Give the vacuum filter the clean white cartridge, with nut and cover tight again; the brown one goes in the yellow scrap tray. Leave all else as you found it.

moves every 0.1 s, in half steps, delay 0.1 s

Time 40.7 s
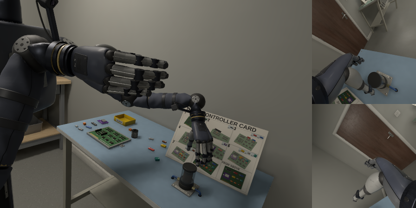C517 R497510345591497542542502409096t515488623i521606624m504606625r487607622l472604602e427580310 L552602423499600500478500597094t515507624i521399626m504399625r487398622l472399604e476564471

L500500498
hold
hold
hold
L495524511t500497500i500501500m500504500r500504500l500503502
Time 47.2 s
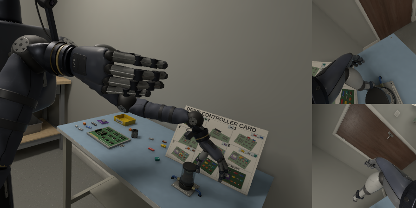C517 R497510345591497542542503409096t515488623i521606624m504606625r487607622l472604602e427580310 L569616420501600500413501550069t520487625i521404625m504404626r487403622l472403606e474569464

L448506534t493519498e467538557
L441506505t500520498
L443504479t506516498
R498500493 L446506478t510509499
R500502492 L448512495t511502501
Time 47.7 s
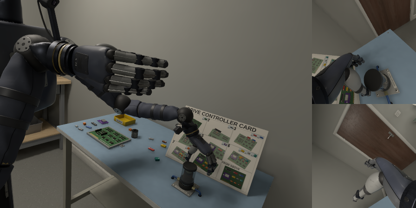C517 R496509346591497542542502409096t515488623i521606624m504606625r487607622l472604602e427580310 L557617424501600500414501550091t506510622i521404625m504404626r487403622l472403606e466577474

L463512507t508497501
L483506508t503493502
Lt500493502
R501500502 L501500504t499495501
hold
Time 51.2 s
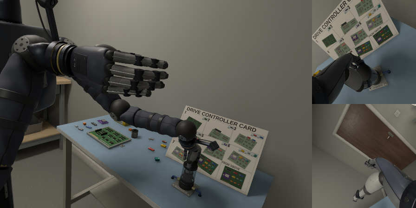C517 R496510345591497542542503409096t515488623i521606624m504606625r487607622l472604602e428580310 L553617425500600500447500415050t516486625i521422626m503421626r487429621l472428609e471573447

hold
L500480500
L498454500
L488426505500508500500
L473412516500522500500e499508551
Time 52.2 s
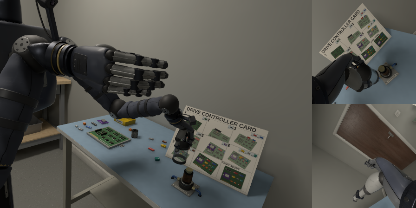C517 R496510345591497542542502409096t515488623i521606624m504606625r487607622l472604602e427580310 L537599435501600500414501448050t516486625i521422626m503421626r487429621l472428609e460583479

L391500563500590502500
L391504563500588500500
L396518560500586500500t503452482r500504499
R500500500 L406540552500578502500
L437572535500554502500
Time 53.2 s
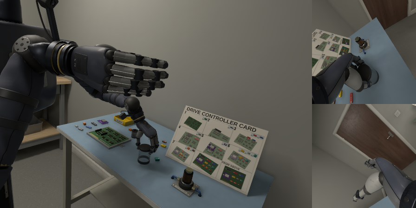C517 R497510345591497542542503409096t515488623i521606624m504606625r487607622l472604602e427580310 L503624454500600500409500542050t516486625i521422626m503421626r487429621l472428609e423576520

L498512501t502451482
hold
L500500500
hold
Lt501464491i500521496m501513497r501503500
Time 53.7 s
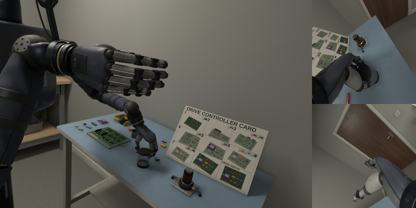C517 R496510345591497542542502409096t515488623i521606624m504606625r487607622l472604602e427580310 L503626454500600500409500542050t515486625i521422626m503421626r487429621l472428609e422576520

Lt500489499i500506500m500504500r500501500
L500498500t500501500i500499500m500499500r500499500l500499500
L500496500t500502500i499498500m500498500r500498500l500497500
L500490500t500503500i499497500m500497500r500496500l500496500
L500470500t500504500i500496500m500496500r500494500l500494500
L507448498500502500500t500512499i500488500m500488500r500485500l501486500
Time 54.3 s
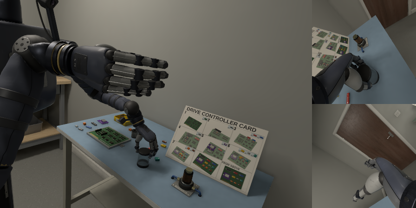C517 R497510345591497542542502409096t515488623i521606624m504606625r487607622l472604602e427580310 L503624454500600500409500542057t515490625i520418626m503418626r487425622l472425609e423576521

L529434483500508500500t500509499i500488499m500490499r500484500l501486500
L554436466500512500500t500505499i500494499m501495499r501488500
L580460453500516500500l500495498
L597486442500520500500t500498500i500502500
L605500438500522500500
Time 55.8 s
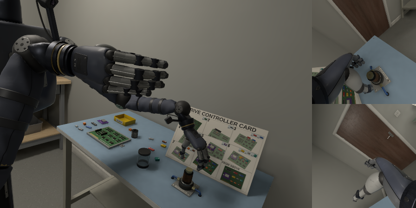C517 R496509346591497542542502409096t515488623i521606624m504606625r487607622l472604602e427580310 L552611425500600500431500572073t515497624i521409625m504409625r488409622l473411609e468572483

L500500500
hold
hold
L500520502t500493500i500506500m500505500r500504500l499503500
L500540502t500486500i500513500m500512500r500511500l499510500
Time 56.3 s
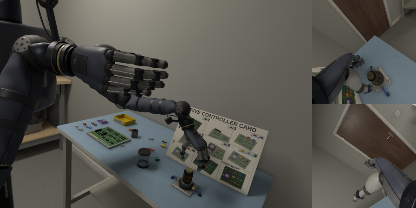C517 R496509345591497542542502409096t515488623i521606624m504606625r487607622l472604602e427580310 L552613425500600500430500572072t515496624i521410625m504410625r488409622l473412609e468572482

L500544502t500486500m500512500r500511500
L502534500t500487500i500512500m500512500r500512500
L500518500t500490500i500512500m500512500r500512500l500507499
Lt500491500i500512500m500512500r500512500l500511500
Lt500492500i500511500m500512500r500513500l500512500
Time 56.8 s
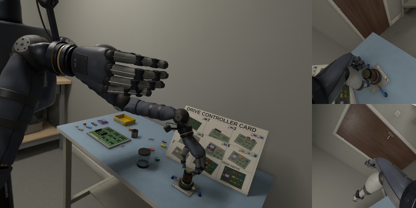C517 R497510345591497542542502409096t515488623i521606624m504606625r487607622l472604602e427580310 L552620426500600500430500572033t515477624i521430625m504429625r488428622l472427609e467574481

Lt500492500i500505500m500505500r500506500l500505500
Lt500498500i500504500m500504500r500505500l500504500
Lt501493498i500506498m500502499r500505500l500506500
Lt503476491i500515495m500507497
Lt505460481i499523490m500511495
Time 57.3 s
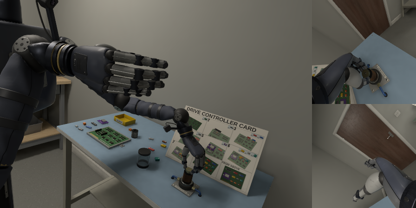C517 R497510345591497542542502409096t515488623i521606624m504606625r487607622l472604602e427580310 L552620426500600500430500572022t515472624i521436625m504436625r488439622l472437609e467574481

Lt505458479i499525490m500512495
L500498498498494500500t506458479i499527489m501513495r500502500l500502500
L502500499500460500500m501514495r500503500e481528485
L502500499500424500500t506460479m501513495
L500500498500402500500t505461481i502527489m500511496
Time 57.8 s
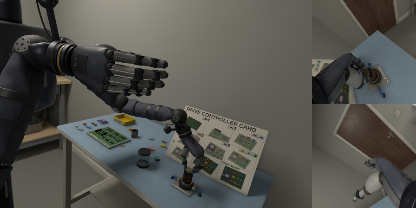C517 R496509346591497542542502409096t515488623i521606624m504606625r487607622l472604602e427580310 L552620426500600500414500550019t516470623i517435625m504438625r488442622l472440609e463579479

L500500498500392500500t503465483i503526490m501510496
L502500499502388500500t501468486i504523492m501509497
L502500499502386500500t500470488m501508497
L503500497502386500500t501472489i498520493m501507497e521486402
L503500497502388500500t504475491i497517494
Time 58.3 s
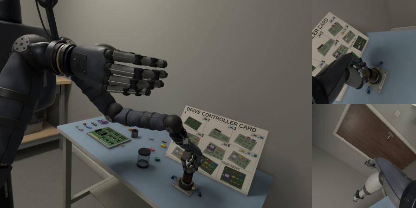C517 R496509345591497542542502409096t515488623i521606624m504606625r487607622l472604602e427580310 L552620426500600499411499454019t512471623i523437626m504437625r488443622l472440609e463583460

L502500499502420499500t506477492i497515495m501507497
L500500500502462499500t507479493i498514495
hold
Lt507477492i499516494
Lt505481494i499514496m500506498
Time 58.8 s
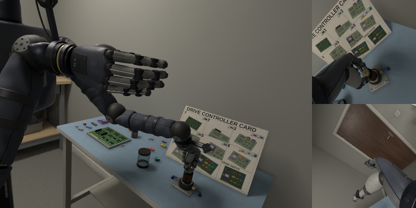C517 R496509346591497542542502409096t515488623i521606624m504606625r487607622l472604602e427580310 L552620426501600500433500425020t514471624i522436626m504437625r488443622l472440609e466579450

L502498499t502491498i499506498m500502499
Lt499500500i500499500m500499500
Lt499502500i500498500m500498500r500498500l500498500
L502498500500502500500t500502500i500497500m500497500r500496500l500496500
L500498500500532500500t500503500i500496500m500496500r500495500l500495500
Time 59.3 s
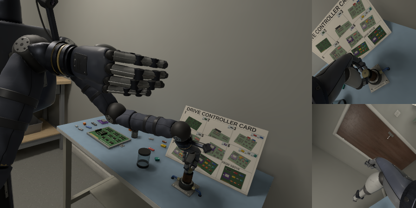C517 R496510345591497542542502409096t515488623i521606624m504606625r487607622l472604602e427580310 L552620426500600500433500426025t512474624i522434626m504435625r488441622l472439609e466578450

L500500500500576500500t501508500i500491500m500491500r500490500l499486500
L498504501500604500500t502512500i500488500m500487500r500485500l498483500e475528599
L497502503500610500500t502510500l500486500
L507502504500580500500r500488500l501491500
L524500502498536500500
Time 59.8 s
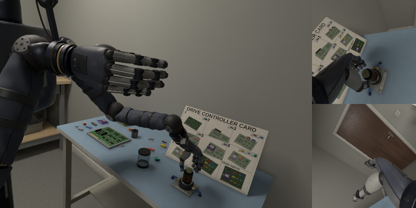C517 R496509346591497542542502409096t515488623i521606624m504606625r487607622l472604602e427580310 L553620426500600501400500494050t515486624i522421626m504421625r488424622l471420609e462583470

L530500489
L527498474i499500500
L531498475t502497501
L538498489t502493501
L538500512t501491501
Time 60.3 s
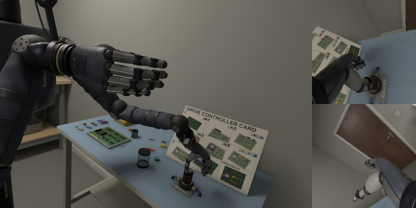C517 R496509345591497542542503409096t515488623i521606624m504606625r487607622l472604602e427580310 L561620422500600500400500498056t517491625i521421626m504421625r488420622l472418610e467578463

L529502530t499491500
L510502542t497493499
L490502545t495497499
L471502532t494501499
L459502516t494504500
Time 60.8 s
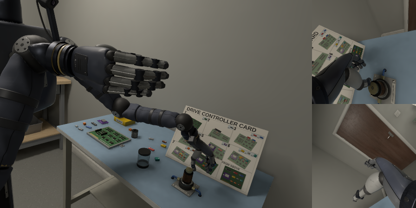C517 R497510345591497542542502409096t515488623i521606624m504606625r487607622l472604602e427580310 L562620430501600500400501498042t516477624i521421626m504421625r488420622l472418610e467578468

L461502492t496507501
L470502472t499510501
R499500496 L488502458t502509501
L506502454t506507501
L525500465500500500500t509502501
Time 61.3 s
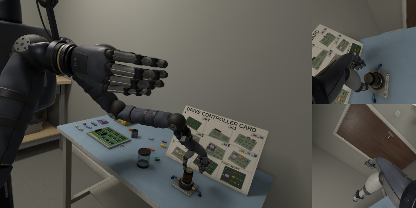C517 R496509346591497542542502409096t515488623i521606624m504606625r487607622l472604602e427580310 L557620424500600500400500498057t508492624i521421626m504421625r488420622l472418610e465580467

L539498483t509496501
L539498508t506492500
L529500530t502490500
L509500544t499493499
L490500547t496495499
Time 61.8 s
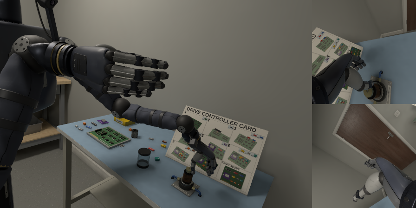C517 R497510345591497542542503409096t515488623i521606624m504606625r487607622l472604602e427580310 L565620426500600500400500498048t522483624i521421626m504421625r488420622l472418610e469576464

L471502532t494499500e481516543
L459504514t493504500e476520537
L459504491t494509501
R498500500 L466504471t497512501
L484502459t501512501
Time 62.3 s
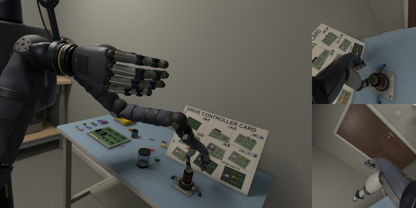C517 R497509346591497542542502409096t515488623i521606624m504606625r487607622l472604602e427580310 L557620429501600500400501498047t509482623i521421626m504421625r488420622l472418610e464580470

R499500496 L504500452t505508501
L524498463t508502501
L537498483t508496501
L539498510t505493501
L529500530t502491500
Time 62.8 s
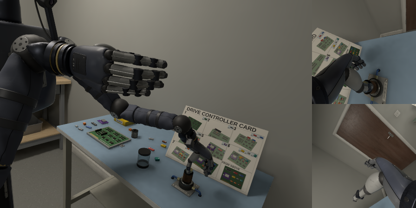C517 R496510345591497542542503409096t515488623i521606624m504606625r487607622l472604602e427580310 L563619422500600500400500498057t519493625i521421626m504421625r488420622l472418610e469576463

R501500504 L510500542t498492500
L490502547t494493500
L470502536t491498500
L458504518t491503500
L457504491t493508500
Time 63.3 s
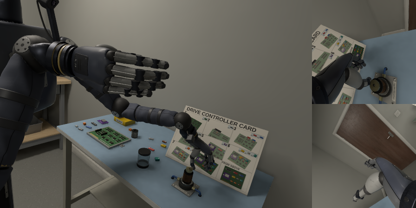C517 R497510346591497542542502409096t515488623i521606624m504606625r487607622l472604602e427580310 L561619430501600500400501498040t515476624i521421626m504421625r488420622l472418610e466579470

L466504471t497511500
L484502457t500510500
R499500496 L506500452t504508501
L526498463t508502501
L537498483t509496501
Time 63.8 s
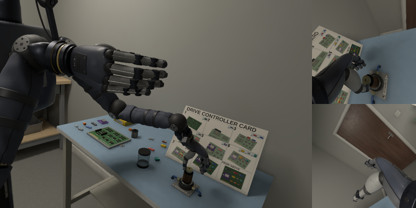C517 R496509345591497542542502409096t515488623i521606624m504606625r487607622l472604602e427580310 L559619422500600500400500498061t511496624i521421626m504421625r488420622l472418610e466579465

R502502499 L537500508t507491501
L527500530t502489500
R501500504 L509500544t499490500
L490500547t495492500
L471502534t492497500
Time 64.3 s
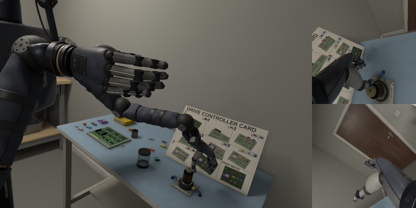C517 R497510345591497542542503409096t515488623i521606624m504606625r487607622l472604602e427580310 L564619428501600500400501498044t521480624i521421626m504421625r488420622l472418610e468577466

L459504516t492502500
L459504491t494507500
L466504471t498511501
L484502459t501511501
R499500496 L504502453t505509501
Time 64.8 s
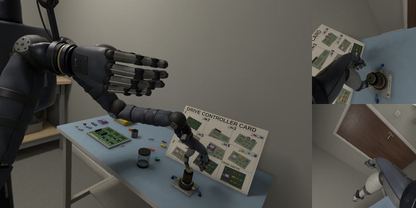C517 R496509346591497542542502409096t515488623i521606624m504606625r487607622l472604602e427580310 L556619426500600500400501498052t508487624i521421626m504421625r488420622l472418610e464581469

L525500465t507502500
L539500485t505497500
L536502511t502495500
R501500504 L527502532t500495500
L507500543t498496500
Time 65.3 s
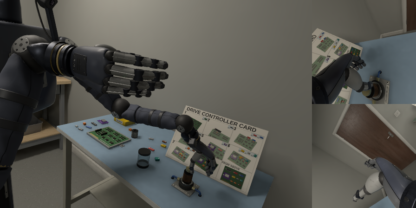C517 R497510345591497542542503409096t515488623i521606624m504606625r487607622l472604602e427580310 L564619424500600500400500498051t520486624i521421626m504421625r488420622l472418610e469576463

L487502544t495499500e490508541
L470502527t496502500
L458502510t497505500
L460500488t499505500
L468500471t501505501
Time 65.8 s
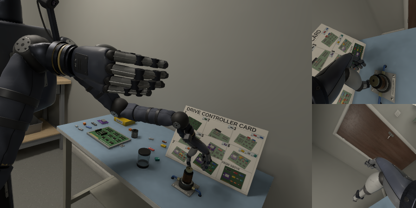C517 R496510346591497542542502409096t515488623i521606624m504606625r487607622l472604602e427580310 L558619430501600500400501498050t512485624i521421626m504421625r488420622l472418610e465580471

L473500468
L470500480t504500501
L475502494t502499500
L487500501t501498500
L497498503
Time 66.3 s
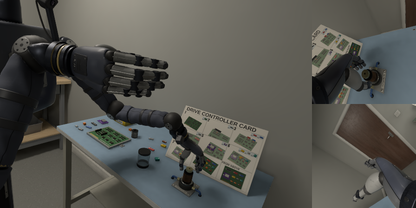C517 R496510345591497542542502409096t515488623i521606624m504606625r487607622l472604602e427580310 L552619425501600500400501498052t515487625i521421626m504421625r488420622l472418610e462583471

hold
Lt500498500i500502500m500502500r500502500
Lt500490500i500510500m500510500r500510500l500509500
Lt500488500i500513500m500512500r500512500l500511500
Lt500488500i500513500m500512500r500513499l501510500
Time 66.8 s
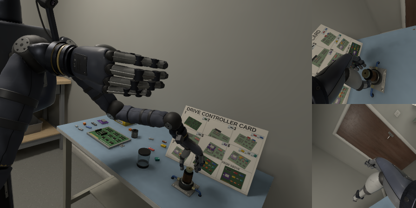C517 R496510345591497542542502409096t515488623i521606624m504606625r487607622l472604602e427580310 L552619426500600500400500498036t515479625i521429626m504429626r488428622l472425610e462583471

Lt500490500m500506500r500506499l501510500
Lt500495500i500505500m500506500r500506500l500505500
Lt500497499i500504499m500501500r500506500l500508499
Lt501492497i500506498m500501499l500506499
Lt501486495i500509497m500502498
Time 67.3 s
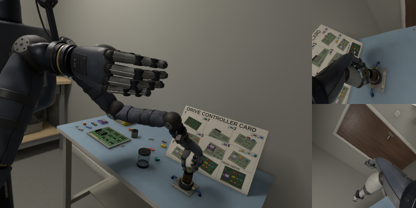C517 R496510345591497542542502409096t515488623i521606624m504606625r487607622l472604602e427580310 L552619426500600500400500498023t515474625i521435626m504436625r488439622l472437609e462583471

L500500500500484500500t502485496l500502500
L500498500500460500500t502485496i500510497m500503499r500502500l500502500
L500496498500446500500
L500494498500444500500
L500492498500452500500
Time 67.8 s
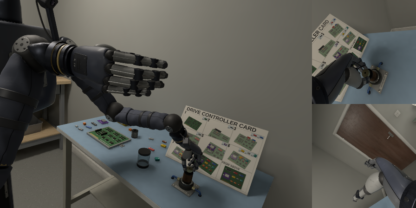C517 R496510345591497542542503409096t515488623i521606624m504606625r487607622l472604602e427580310 L552619426500600500406500465021t515472624i522436626m504436625r488442621l472440609e462583463

L502492499500462500500
L502490500500476500500
L500484500
L500486500
hold
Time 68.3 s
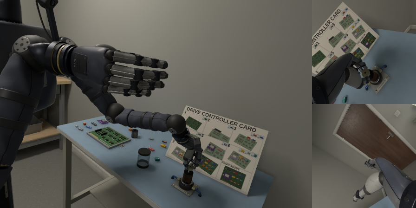C517 R496510345591497542542502409096t515488623i521606624m504606625r487607622l472604602e427580310 L552616425500600499414500448021t515472624i522435626m504437625r488442621l472440609e464581458

hold
L485478502502502500500
L466458506502504500500
L429466511500510500500e468530545
L395490516500514500500e442546564
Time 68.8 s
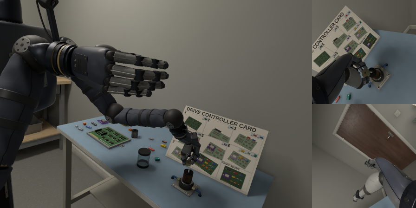C517 R497510345591497542542503409096t515488623i521606624m504606625r487607622l472604602e427580310 L545610427501600500413501451021t515472624i522435626m504437625r488442621l472440609e461584463

L380520517500516500500
L389544515500514502500
R500500500 L423580509500510502500
L462606505500506502500
L485608500t503486497i499511497
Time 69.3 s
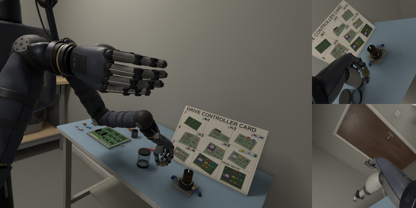C517 R496509345591497542542502409096t515488623i521606624m504606625r487607622l472604602e427580310 L522625430501600500408500461021t515472624i522435626m504437625r488442621l472440609e442596475

L496588499e478510505
L498558500
L500532502
L498512500
hold
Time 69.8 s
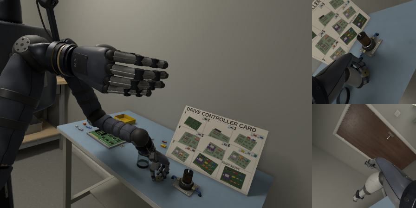C517 R496510345591497542542502409096t515488623i521606624m504606625r487607622l472604602e427580310 L521639430500600500408500461021t516472624i522435626m504437625r488442621l472440609e439597475

L500502500
hold
Lt501490497i499509497
L500500500t500496499i500503499m500501500
Lt500501500i500499500m500499500r500499500l500499500
L500498500t500502500i500497500m500497500r500497500l500498500
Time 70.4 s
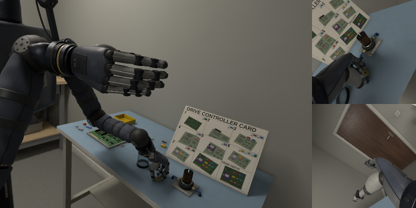C517 R496510345591497542542503409096t515488623i521606624m504606625r487607622l472604602e427580310 L521639430500600500408500461023t516473625i521435626m504437625r488442621l472440609e438597475

L500492500t500503500i500496500m500496500r500496500l500496500
L500476500t500504500i500496500m500495500r500495500l500495500
L500454500t500510500i500489500m500488501r500486500l499487501
L500428500t500517500i500483500m500481501r500480501l499476501
L504406501t499523500i500477500m500476501r500474501l499475499
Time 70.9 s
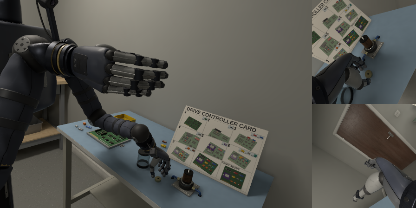C517 R497510345591497542542502409096t515488623i521606624m504606625r487607622l472604602e427580310 L521630430500600500408500461045t516483625i521423626m504424626r488427622l471425610e440597476

L519400499493496496500t499518500m500482500r500481501l500482497
L538410497482492489500r500485499l502491497e532482496
L567440495468488481500
L592472495457484476500r500496499
L599496494453482475500l500498499
